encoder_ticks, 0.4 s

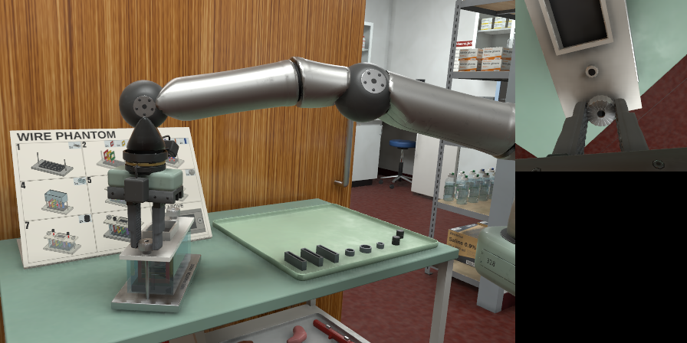R joints 13 70 26 33 -25 80 113, 763 -78 982, 0 0 -100, -93 38 0, 27. Torso joints 589. Base. Camera 739 643 1242, -21 -96 -19, -98 21 4
2198,2847,2346,2426,1761,2955,3337,27,589,0,0,2048

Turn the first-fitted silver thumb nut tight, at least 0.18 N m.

2197,2841,2327,2436,1783,2945,3464,0,589,0,0,2048
